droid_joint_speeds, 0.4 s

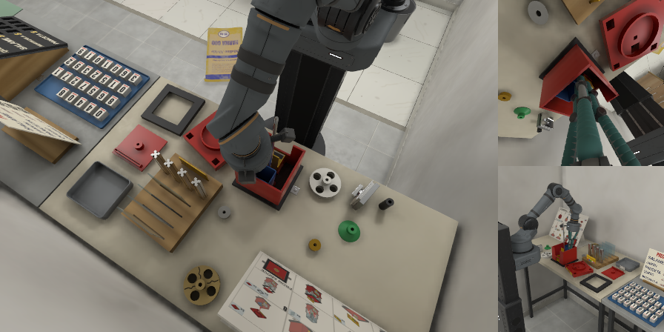R joints -39 45 42 101 -18 59 -21, 498 54 112, -23 0 -97, 0 -100 0, 7. Torso joints 854. Base. Camera 755 191 754, -35 -21 -91, -50 86 -1

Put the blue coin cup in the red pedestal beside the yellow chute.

[0.03, -0.02, 0.04, -0.04, -0.01, 0.02, -0.01, 1.00, 0.000, 0.000, 0.000, 0.000]
